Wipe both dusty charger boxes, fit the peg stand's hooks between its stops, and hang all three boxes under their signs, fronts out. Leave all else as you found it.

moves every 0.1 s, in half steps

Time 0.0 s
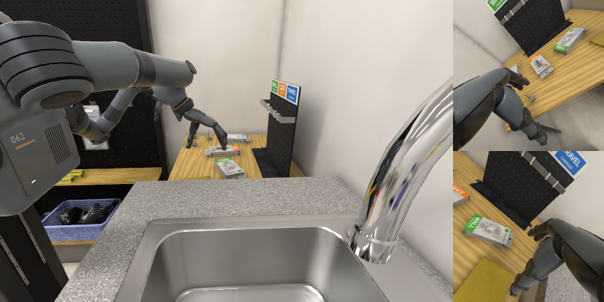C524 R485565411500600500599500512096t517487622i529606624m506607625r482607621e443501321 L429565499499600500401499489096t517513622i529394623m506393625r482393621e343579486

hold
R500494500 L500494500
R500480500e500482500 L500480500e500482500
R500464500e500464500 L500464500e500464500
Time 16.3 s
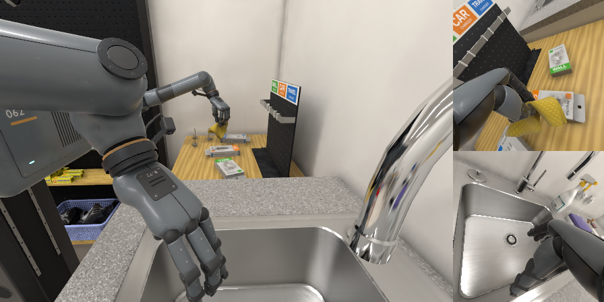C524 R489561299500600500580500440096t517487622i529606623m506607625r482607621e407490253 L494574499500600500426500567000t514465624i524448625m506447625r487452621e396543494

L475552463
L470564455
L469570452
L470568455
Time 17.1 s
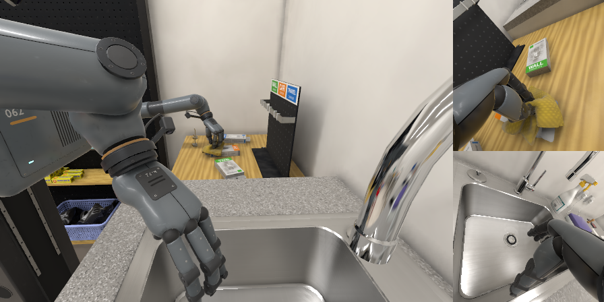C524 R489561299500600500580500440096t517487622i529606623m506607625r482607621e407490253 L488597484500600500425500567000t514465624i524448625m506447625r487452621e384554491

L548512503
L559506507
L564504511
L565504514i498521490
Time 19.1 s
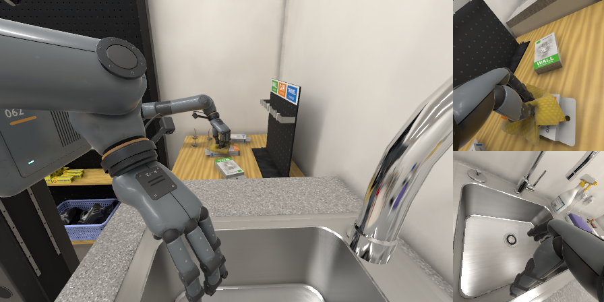C524 R489561299500600500580500440096t517487622i529606623m506607625r482607621e407490253 L497598487500600500426500567000t514465624i524449625m506447625r487452621e393554490

L557492513
L547478511
L530452507
L510428502
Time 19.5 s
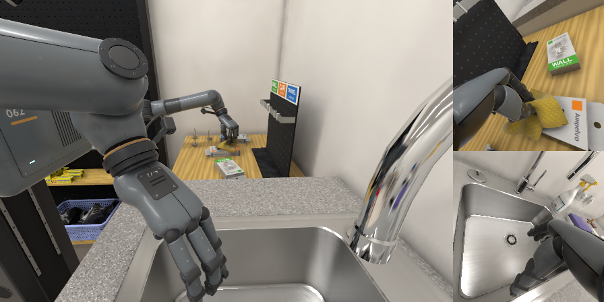C524 R489561299500600500580500440096t517487622i529606623m506607625r482607621e407490253 L506591489499600500426500567000t514465624i524448625m506447625r487452621e404552489

L497412497
L489412490501504498500
R500500500 L492428469500514500500
L499452446500526500500e516480502
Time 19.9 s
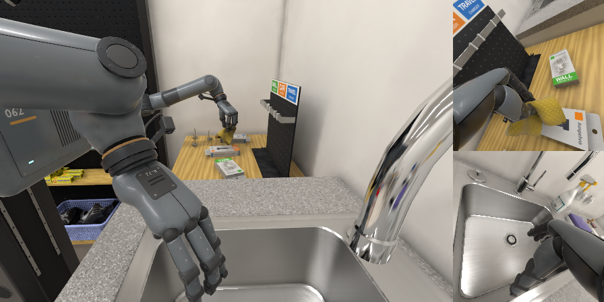C524 R489561300500600500580500440096t517487622i529606623m506607625r482607621e407490253 L504574485500600500430500572000t514465624i524448625m506447625r487452621e404546491

L505476419500540500500
L506492402500548500500
L509500397499550502500
L508502398499550502500
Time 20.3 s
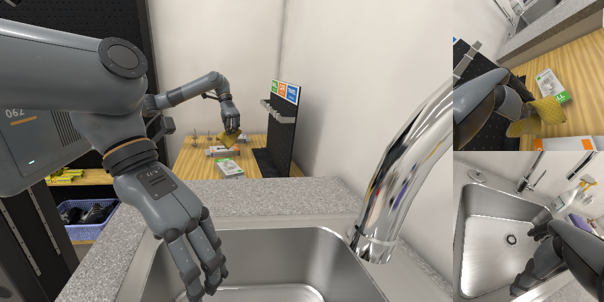C524 R489561299500600500580500440096t517487622i529606623m506607625r482607621e407490253 L506572464500600500460500592000t515465624i524448625m506447625r487452621e412546488

L507502419500540500500
L502502443498528499500
R498500499 L500502470498516499500
hold
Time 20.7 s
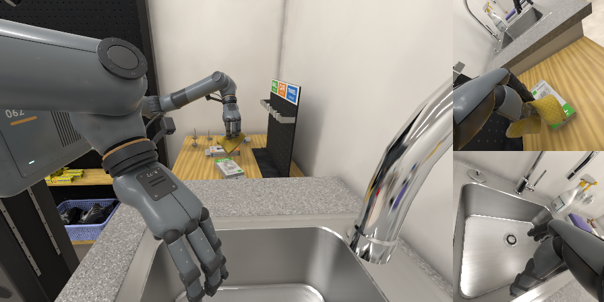C524 R489561299500600500580500440096t517487622i529606623m506607625r482607621e407490253 L507573453500600500478500597000t515465624i524448625m506447625r487452621e419547484

R499500502 L499500502
R500500500 L499498502
hold
hold
hold
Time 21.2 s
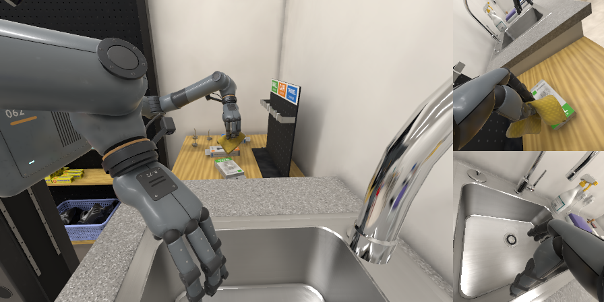C524 R489561299500600500580500440096t517487622i529606623m506607625r482607621e407490253 L507572454500600500477500597000t515465624i524448625m506447625r487452621e419547484

L500500500
hold
L497512497
L490528492
L483552487
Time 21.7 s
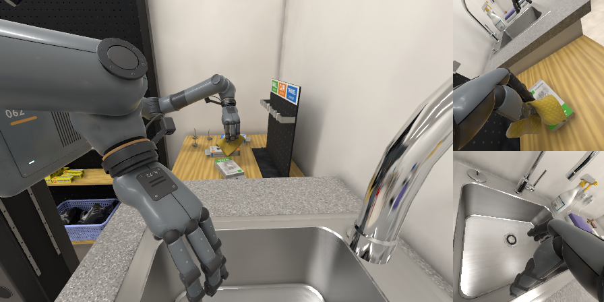C524 R489561299500600500580500440096t517487622i529606623m506607625r482607621e407490253 L505577452500600500477500597000t515465624i524448625m506447625r487452621e418549484

L478572483
L480576484
L489574490
L501560492
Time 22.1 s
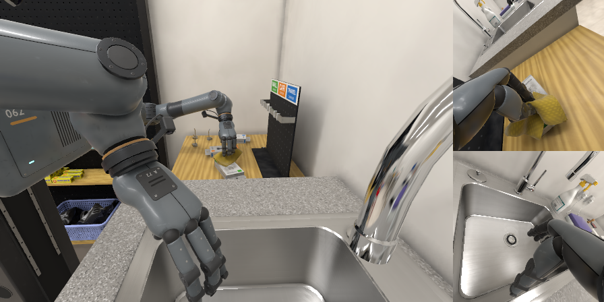C524 R489561299500600500580500440096t517487622i529606623m506607625r482607621e407490253 L502592450500600500477500597000t515465624i524448625m506447625r487452621e413555484

L510546489
L517528477
L521514461
L524508447
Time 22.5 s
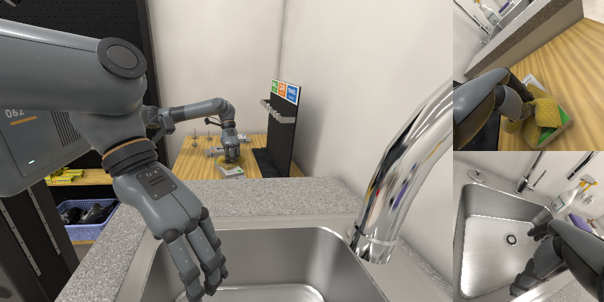C524 R489561299500600500580500440096t517487622i529606623m506607625r482607621e407490253 L506597443500600500477500597000t515465624i524448625m506447625r487452621e416558480

L525506439
L523506438
L518506440499500502500
L505506453
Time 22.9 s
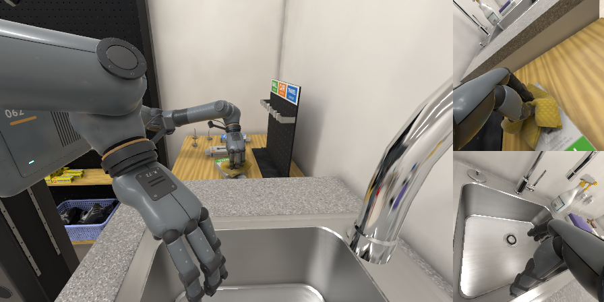C524 R489561299500600500580500440096t517487622i529606623m506607625r482607621e407490253 L510597431500600500478500597000t515465624i524448625m506447625r487452621e422560475

L488506468
L472506494500500500500
L464506523
L464506546
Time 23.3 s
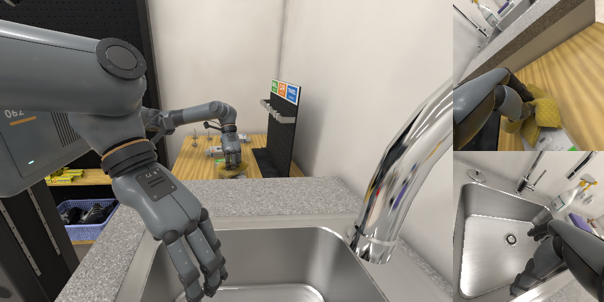C524 R489561299500600500580500440096t517487622i529606623m506607625r482607621e407490253 L505597431501600500477500597000t515465624i524448625m506447625r487452621e418561477

L466506562
R501500503 L472506569
L476506566e469484527
L485506556
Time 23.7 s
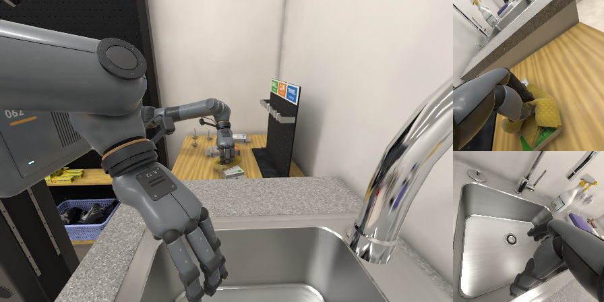C524 R489561299500600500580500440096t517487622i529606623m506607625r482607621e407490253 L500597444501600500477501597000t515465624i524448625m506447625r487452621e411559483

L497506542
L512506513
R501500498 L523506483
L528506459
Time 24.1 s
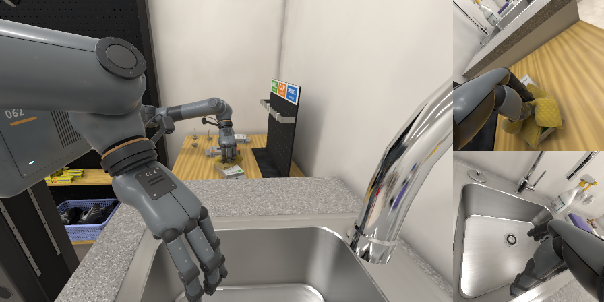C524 R488561299500600500580500440096t517487622i529606623m506607625r482607621e407490253 L503597445500600500477500597000t515465624i524448625m506447625r487452621e412558483

L525506443
L520502439
L519496443
L516478457
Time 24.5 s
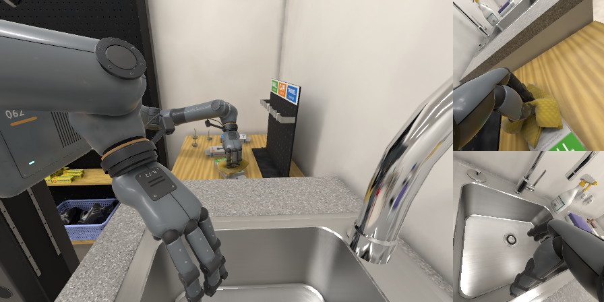C524 R489561299500600500580500440096t517487622i529606623m506607625r482607621e407490253 L507596432499600500477500597000t515465624i524448625m506447625r487452621e419559478

L509454476
L501428492
L493412506
L483412506
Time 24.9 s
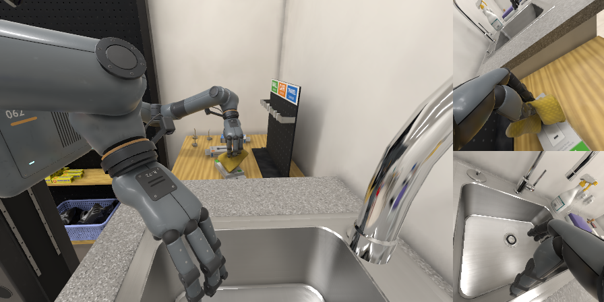C524 R489561299500600500580500440096t517487622i529606623m506607625r482607621e407490253 L507581431500600500477500597000t515465624i524448625m506447625r487452621e422555478

L469426497
L450450479
R500500500 L430474459
L417490448
